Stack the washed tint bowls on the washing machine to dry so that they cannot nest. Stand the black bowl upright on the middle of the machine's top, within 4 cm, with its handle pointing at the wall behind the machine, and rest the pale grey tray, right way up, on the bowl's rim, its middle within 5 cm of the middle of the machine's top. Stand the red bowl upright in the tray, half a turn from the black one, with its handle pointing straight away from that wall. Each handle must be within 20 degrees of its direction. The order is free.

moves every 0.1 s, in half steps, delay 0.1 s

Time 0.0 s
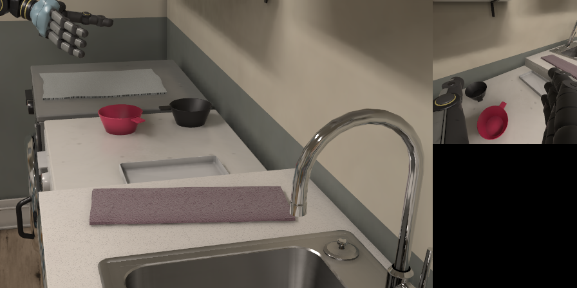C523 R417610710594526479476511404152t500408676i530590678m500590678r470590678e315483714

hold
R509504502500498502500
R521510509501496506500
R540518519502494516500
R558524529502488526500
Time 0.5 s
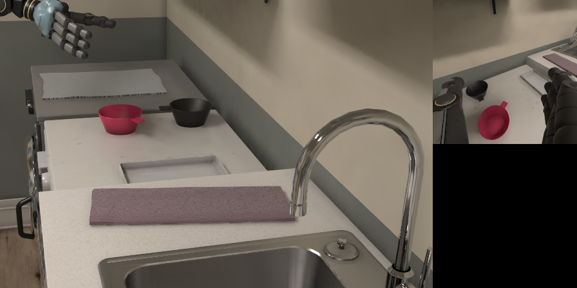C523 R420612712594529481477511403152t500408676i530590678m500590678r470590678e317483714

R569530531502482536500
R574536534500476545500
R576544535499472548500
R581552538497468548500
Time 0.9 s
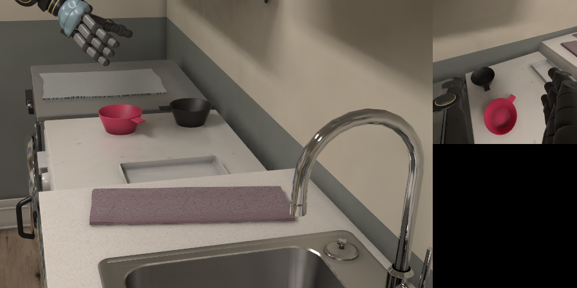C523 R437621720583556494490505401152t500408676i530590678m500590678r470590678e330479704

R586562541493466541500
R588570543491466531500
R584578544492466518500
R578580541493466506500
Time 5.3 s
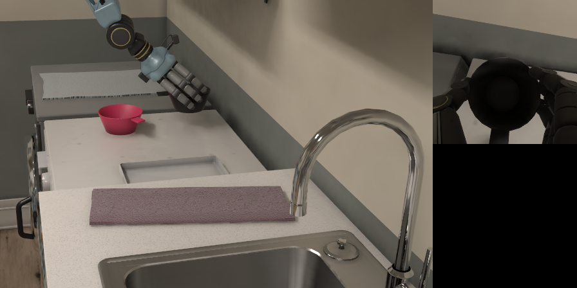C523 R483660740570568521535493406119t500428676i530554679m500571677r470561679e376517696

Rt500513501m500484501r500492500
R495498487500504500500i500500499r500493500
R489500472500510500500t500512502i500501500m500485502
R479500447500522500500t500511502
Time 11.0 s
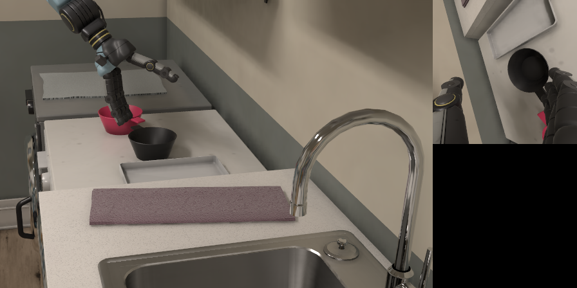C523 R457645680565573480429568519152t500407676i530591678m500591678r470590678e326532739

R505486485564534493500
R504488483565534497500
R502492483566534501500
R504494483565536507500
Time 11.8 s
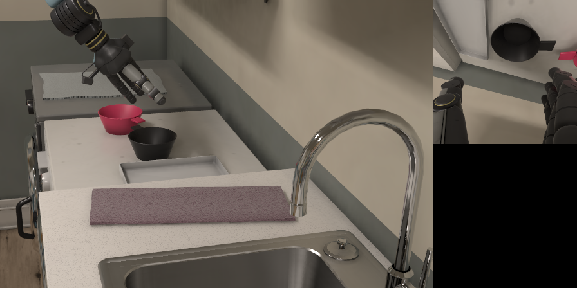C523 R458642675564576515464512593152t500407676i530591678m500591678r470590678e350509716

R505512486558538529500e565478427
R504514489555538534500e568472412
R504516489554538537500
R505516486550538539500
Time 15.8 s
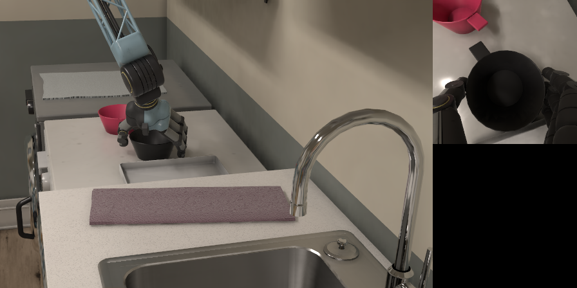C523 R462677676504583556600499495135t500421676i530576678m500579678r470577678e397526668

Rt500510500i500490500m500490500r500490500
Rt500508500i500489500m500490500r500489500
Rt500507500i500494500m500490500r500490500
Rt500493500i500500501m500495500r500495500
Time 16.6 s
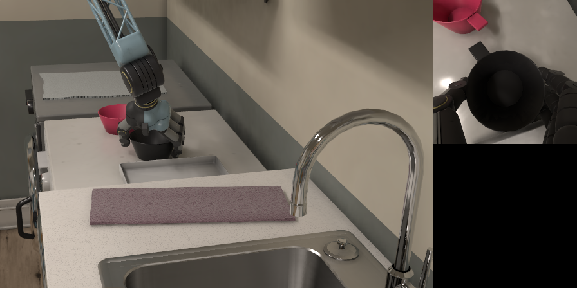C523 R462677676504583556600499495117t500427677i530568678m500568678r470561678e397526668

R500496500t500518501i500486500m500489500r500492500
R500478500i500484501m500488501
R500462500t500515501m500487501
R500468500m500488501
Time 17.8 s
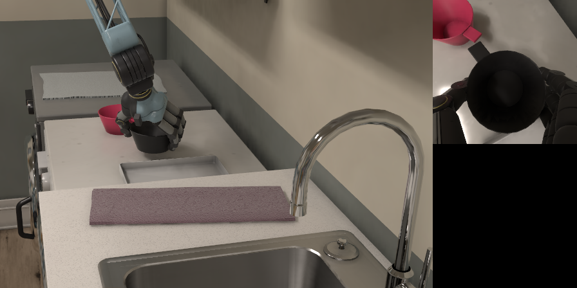C523 R461671677514583554597499475113t500431676i530567678m500568678r470559678e393519669

R493498512500568498500e467464533
R493500512500570500500e465470541
R493500512500570500500e461478552
R495502512500572500500e456486566
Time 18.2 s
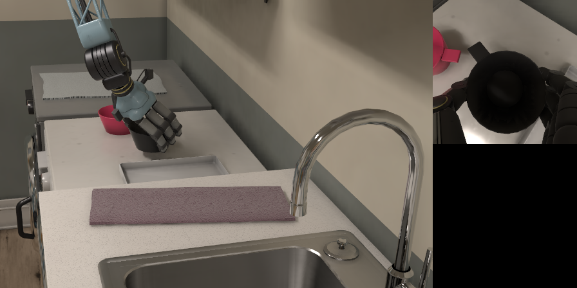C523 R461671679538583541574500432113t500431676i530567678m500568678r470559678e387512676

R495502512498572499500e449494578
R495502512498570499500e445504587
R497500513500570500500e438512595
R499502513500572498500e436522595
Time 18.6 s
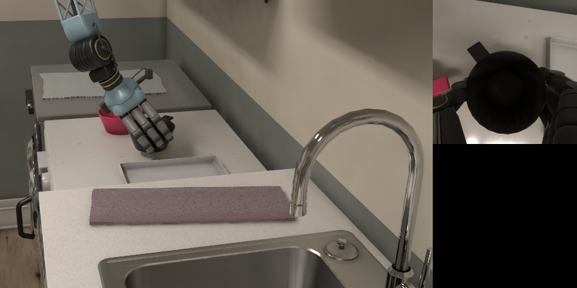C523 R460672681554583514525500403113t500431676i530567678m500567678r470559678e374511694

R501504512498572499500e436530593
R500506510498568499500e437540591
R501508512498564499500e440548586
R500512510498552499500e454550568
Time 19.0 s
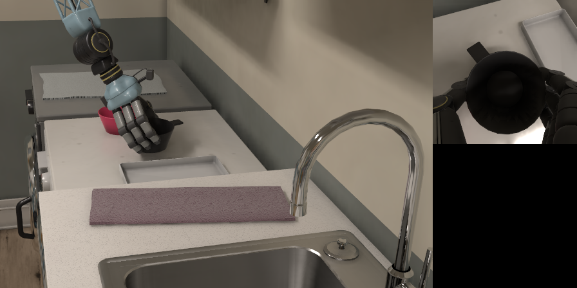C523 R459673682554583489481500402113t500431676i530567678m500567678r470559678e366515707

R500518510500536498500t500510501i500489501m500491501r500495500e469548551
R501518506500520500500t500503500i500496500m500497500r500498500
R502514501t500499500i500501500m500501500r500501500
hold
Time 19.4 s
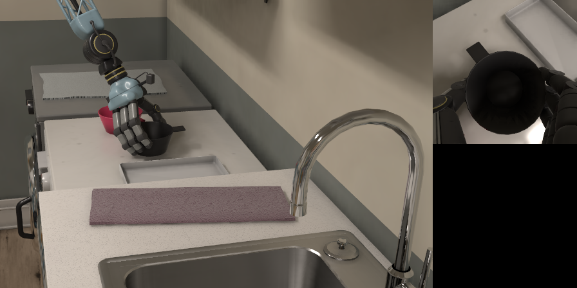C523 R459676683550583477459500409115t500430675i530567678m500568678r470559678e359524717

Ri500501500m500501500r500501500
Rt500500501i500501500r500501500
R500500500t500498500i500503500m500502500r500504500
Rt500494500i500506500m500506500r500510500
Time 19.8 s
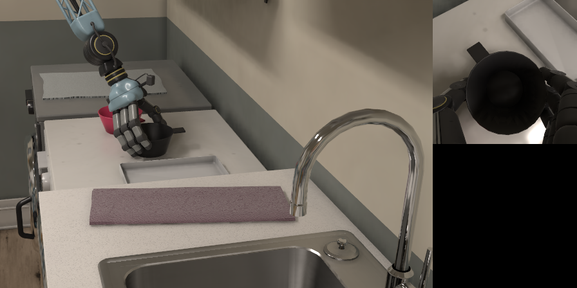C523 R459677683550583477459499409120t500427676i530570678m500570677r470561678e359525718

Rt500490500i500509501m500511501r500516500
Rt500489500i500510501m500512501r500516500
Rt500493500i500505500m500506500
Rt500498500m500499500
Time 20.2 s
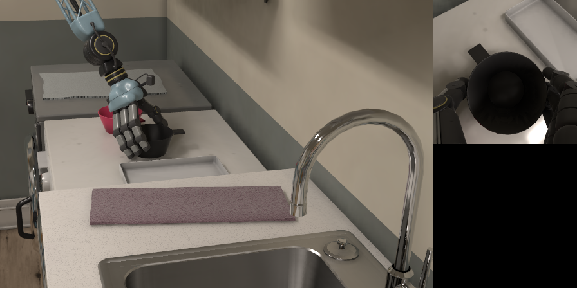C523 R459677683550583477459499409143t500417676i530581678m500583678r470579679e359525718

hold
R500498500t500501500
R498490500t500497500i500504500m500503500r500504500
R494480499t500494500i500507500m500507500r500507500
R489460496t500493500i500507500m500507500r500507500
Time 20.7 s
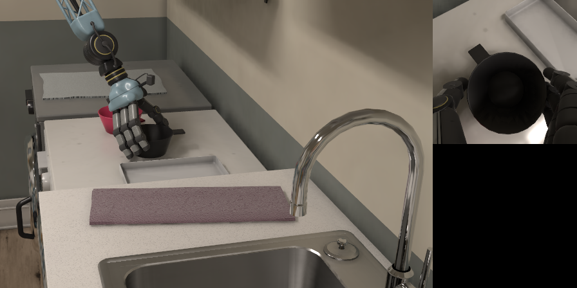C523 R459676683550583477459499409141t500417676i530581678m500581678r470581678e359525718

R486444485t500500501i500499500m500499500r500499500
R495436460t500499500i500500501m500501500r500501500
R506444431498496500500t500496500i500504500m500504500r500504500
R520464409495486497500
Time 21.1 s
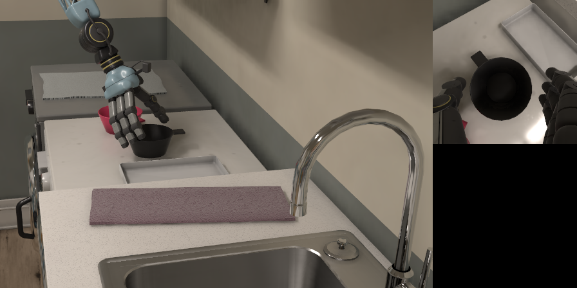C523 R457666680551583477459500409149t500412676i530585678m500585678r470585679e357515714

R528480401495474495500e558466423
R529492405492458492500
R525496416489444490500
R523498425489436486500
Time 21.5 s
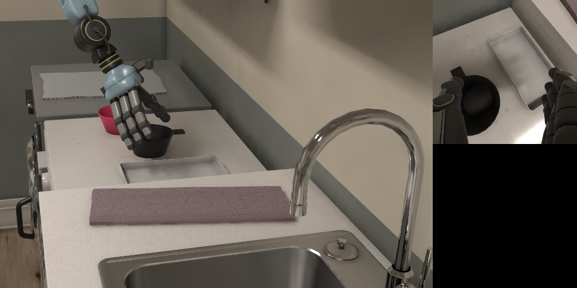C523 R463660658559580486482496402152t500407675i530591678m500591678r470591678e371506695

R522498429492436483500e566512421
R519500432494438483500e566524423
R518500436497446486500e562526424
R515498449498460490500
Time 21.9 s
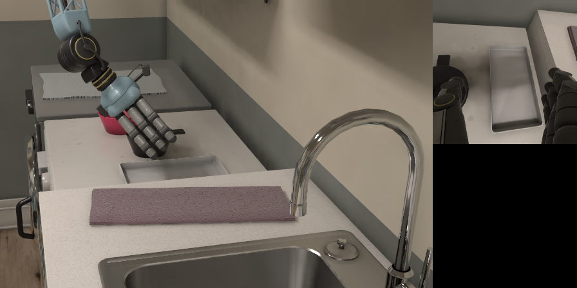C523 R468660644569572509526488404152t500407676i530591678m500591678r470591678e384510679

R512500462498474492500
R506500482
hold
hold
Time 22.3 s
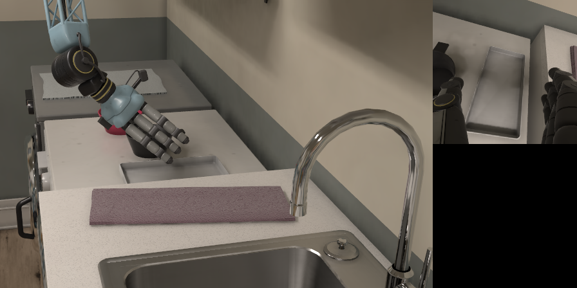C523 R470659638569569520540486409152t500407676i530591678m500591678r470591678e388512673

R509518504t500502500i500498500m500498500r500498500
R518538508500498500500t500502501i500499500m500499500r500499500
R529560512t500507503i500496501m500497501r500497501e526558504
R536568514t500502500i500498500m500498500r500498500e527572508
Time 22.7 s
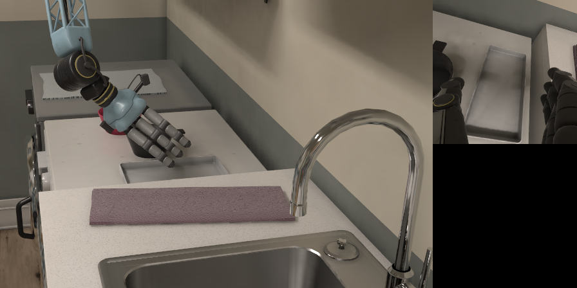C523 R472663638569569520540486410152t500408676i530589678m500589678r470589679e390516673

R534560513t500504502i500498501m500498501e522562505
R527544508t500509503i500495502m500496502r500496502e516546500
R515526505t500498499i500501500m500501499r500502499e510528500
R509516504t500502500i500498500m500499500r500499500e505518503
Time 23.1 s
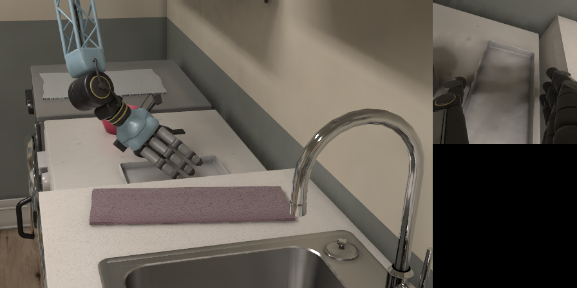C523 R479675641569569520541486410149t500414678i530586679m500587679r470586679e394528674

R505506503t500507502i500496501m500496501r500496501e502508501
Rt500513504i500493502m500493502r500493502e500504502
Rt500496498i500503499m500502499r500502499
Rt500491496i500504498m500504498r500504498
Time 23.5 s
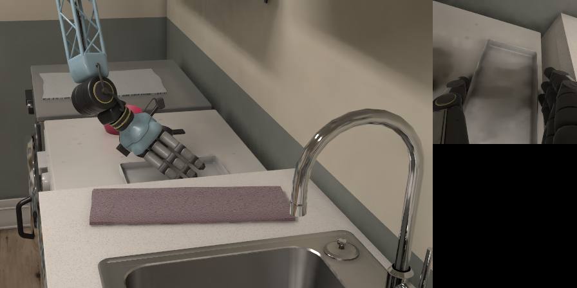C523 R480678641569569520541486410139t500420680i530582680m500583680r470583680e395530674

Ri500501498m500501498r500501498
Ri500494499m500495499r500495499
Ri500491499m500491499r500491499
Rt500502500i500501500m500501500r500501500
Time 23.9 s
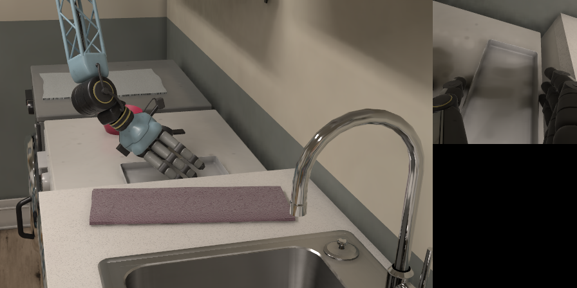C523 R480678641569569520540486410146t500412676i530580679m500581679r470581678e395530674

Rt500509502i500501501m500501501r500500501
Rt500517503i500496502m500496502r500495502
Rt500520503i500491502m500490502r500490502
Rt500496498i500500499m500500499r500500499
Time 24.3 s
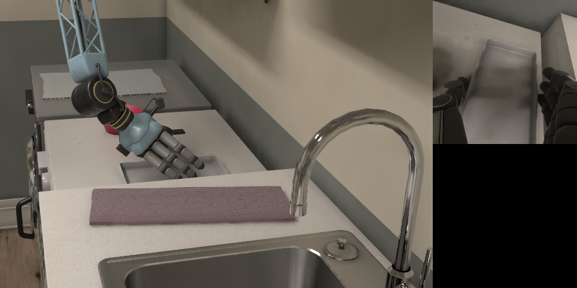C523 R480678641569569520541486410137t500419678i530579679m500580679r470580679e395530674

Ri500500498m500501498r500503499
Rm500500498
Ri500498499
Rt500508501m500499501r500496501
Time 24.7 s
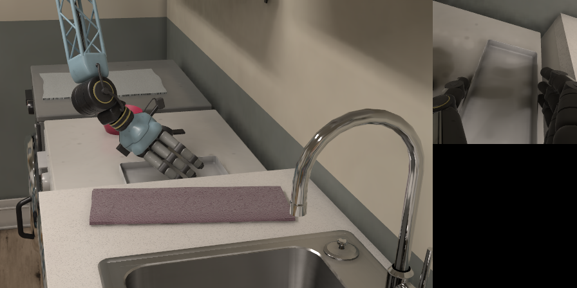C523 R480678641569569520540486410136t500416676i530576678m500576678r470581678e395530674

Rt500515502i500496501m500496501r500492501
Rt500505500i500499500m500499500r500498500
Rt500499499m500501499
Rt500504500i500497500m500499500r500495501
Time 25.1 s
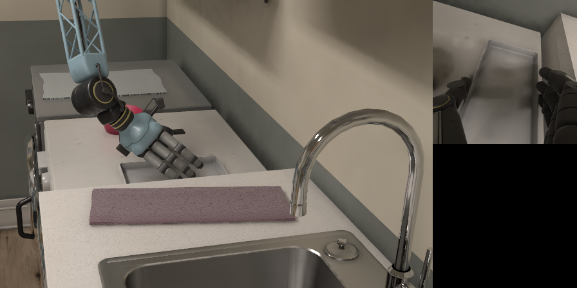C523 R480678641569569520540486410128t500422676i530573678m500574679r470581678e395530674

Rt500512502i500493501m500495501r500492502
R500498500t500515502i500492501m500493501r500490502
R500484500t500512502i500495501m500495501
R498464500t500511501i500496500m500496500r500487502
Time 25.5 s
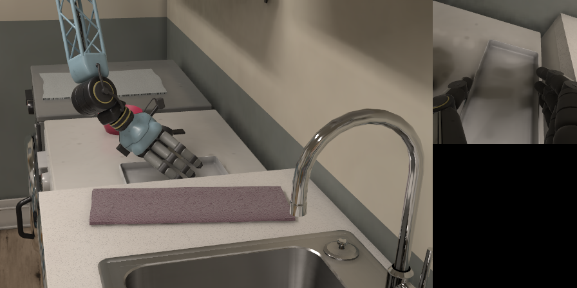C523 R480677642569569520541486410118t500426677i530566679m500568679r470582678e395529674

R497434503t500507501i500498500m500498500r500489502e479440497
R494414510t500504500i500500499m500501499r500490501e467422500
R493414516t500502500i500503500m500503500r500491502e464422502
R492430516t500501500m500504500r500492502e467436502
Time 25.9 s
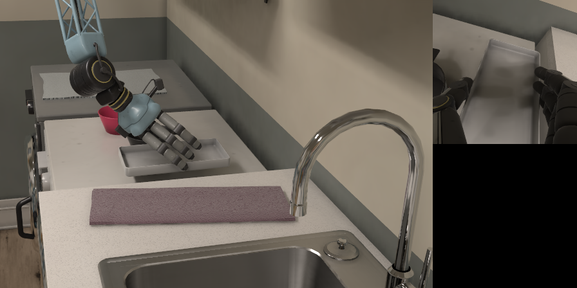C523 R479661643569569520540486410119t500425676i530565679m500568679r470581677e389515674

R494462510t500501500i500503500m500503500r500494502e482464500
R499486504t500501500i500502499m500502499e494488499
Rt500501500i500502499m500502499r500495501e500500498
Rt500501500
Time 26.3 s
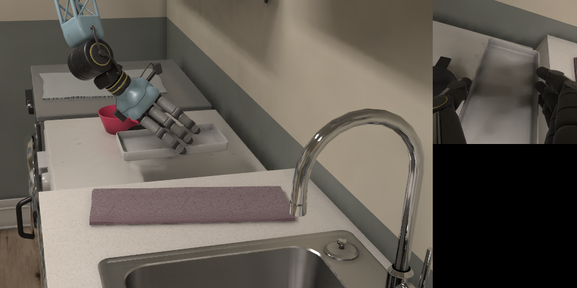C523 R478657645569569520540486410124t500423676i530568679m500571679r470580678e387510674

R498498500t500501500i500502500r500496501
R494494510500496500500m500501500
R487488524500492500500
R474482545500482500500e485480508
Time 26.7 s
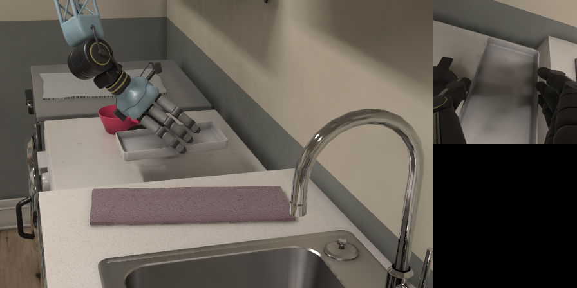C523 R478656646569569521542486410126t500422676i530570678m500572678r470580678e386510674

R464480564500472500500e482478510
R456484582500462500500e483480508
R452490592500454502500e485484508
R452500592502454501500e492496510
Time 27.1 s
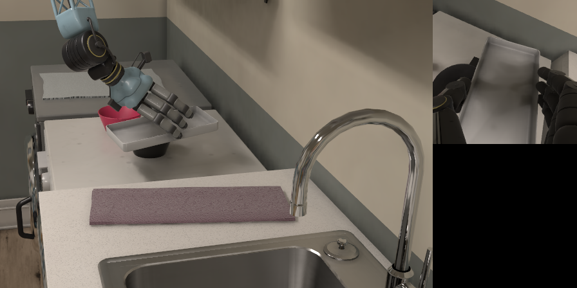C523 R469652661563569536561485422127t500422676i530570678m500572678r470579678e383506676

R455512587502458500500
R464528572500468500500
R472538554500478502500
R483538531500488502500t500501501
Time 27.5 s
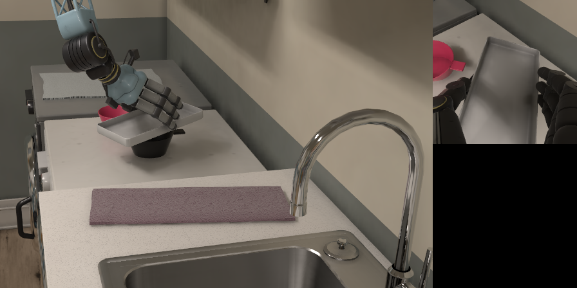C523 R460657679550569552580485442127t500422676i530570678m500572678r470579678e382508680

R491532514502494500500t500501500r500498500
R497524505t500501500r500499500e510524508
R500514500t500501500r500501500
R500506500t500499500i500501500m500501500r500501500
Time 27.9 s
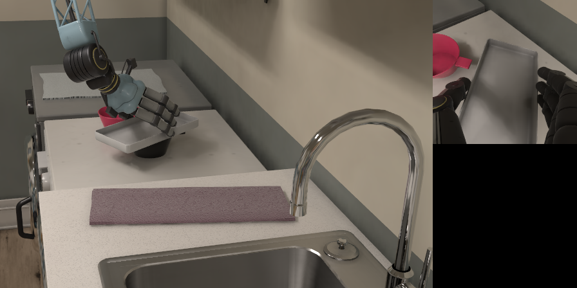C523 R459662681549569553581486444128t500421675i530570678m500572678r470579678e384512681

Ri500502500m500502500r500501500
Rt500498500i500502500m500502500r500501500
Rt500497500i500504500m500504500r500503500
Rt500494500i500509500m500508500r500506500
Rt500493501i500512500m500509500r500507501
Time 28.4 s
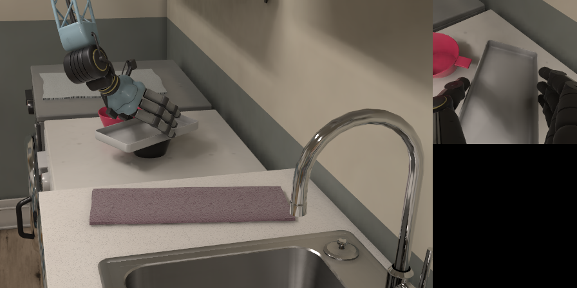C523 R459663681549569553581486444137t500418675i530575679m500578678r470584678e384513681

Rm500507500r500504501
Rt500498501r500500501
Rt500501500r500497500
R497492497t500498500i500503500m500503500r500501500
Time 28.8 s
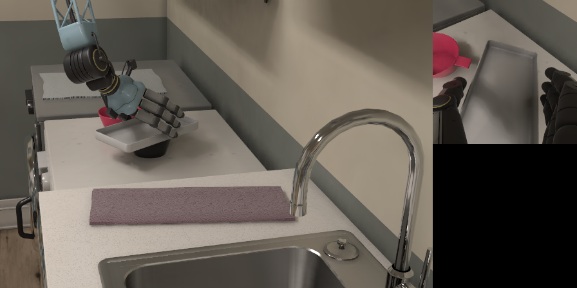C523 R459663681549569553581486444148t500413676i530584678m500585678r470588678e384513681

R494484493t500494500i500506500m500506500r500503500
R489466490500496500500
R483452490500490502500r500501500e484458485
R474438496500478502500e480450478
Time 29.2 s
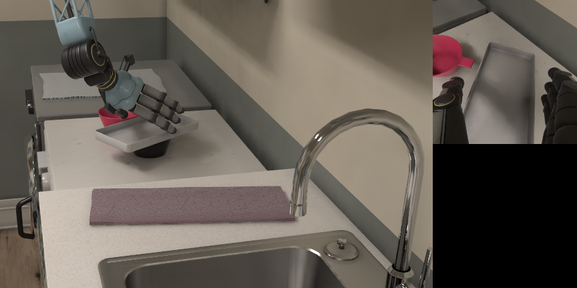C523 R457658680548569554582486445152t500407676i530590678m500591678r470590678e383510680

R467438510502468501500e484454475
R466450531503456503500e489468480
R465468551503448505500e496488493
R467490567503444505500e505512505
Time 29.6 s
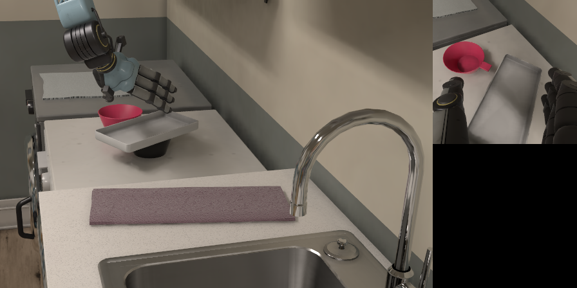C523 R450646684532569565594487467152t500407676i530590678m500591678r470590678e380501676

R467508576503442505500
R467526578501442506500
R469538577501444506500
R472542572501452504500
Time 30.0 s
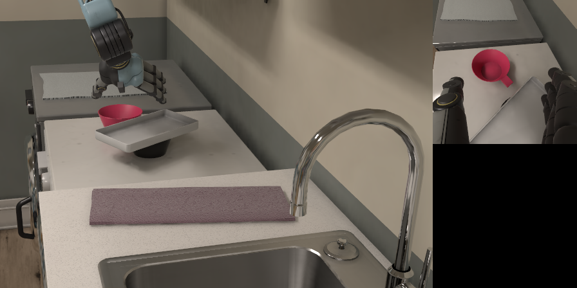C523 R443649699501569573599491507152t500407676i530590678m500591678r470590678e381506679

R475542561501460504500
R482532545500472502500
R487522532502484501500
R493510516
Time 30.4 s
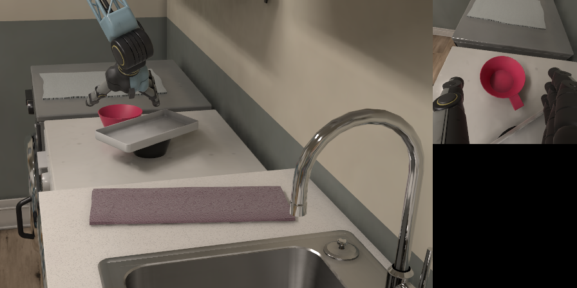C523 R437657712480568571594493534152t500407676i530590678m500591678r470590678e384518685

hold
hold
R496514511t500502500i500498500m500498500r500498500
R493530524t500505500i500495500m500495500r500495500
R490548535
